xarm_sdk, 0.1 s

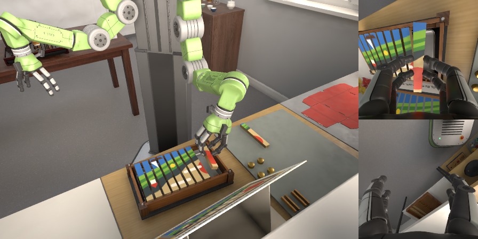R 349 -386 235, 0 0 -100, 0 100 0, 126, tips 18 -74 147, 18 74 147, -18 74 147, -18 -74 147. L 399 333 106, 20 -26 -94, -49 81 -33, 17, tips 19 17 146, 18 -16 146, -18 -16 146, -18 17 146. Base. Camera 1009 426 721, -75 -24 -61, -28 96 -3
right.set_servo_cartesian([348.8, -385.9, 234.7, 179.9, -0.1, 180.0])
right.set_gripper_position(850)
right.move_thumb(18.4, -73.8, 146.7)
right.move_index(18.4, 73.7, 146.7)
right.move_middle(-18.4, 73.7, 146.7)
right.move_ring(-18.4, -73.6, 146.7)
left.set_servo_cartesian([399.4, 333.5, 106.5, -161.0, 2.2, -147.8])
left.set_gripper_position(117)
left.move_thumb(18.5, 16.9, 145.7)
left.move_index(18.4, -16.4, 145.7)
left.move_middle(-18.4, -16.4, 145.7)
left.move_ring(-18.4, 16.8, 145.9)
base.move(0.0, 0.0, 0.0)

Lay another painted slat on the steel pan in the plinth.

left.set_servo_cartesian([404.9, 329.9, 91.9, -159.8, 0.3, -141.3])
left.set_gripper_position(16)
left.move_thumb(18.5, 9.2, 142.7)
left.move_index(18.4, -5.7, 141.6)
left.move_middle(-18.4, -5.5, 141.5)
left.move_ring(-18.4, 5.8, 141.8)
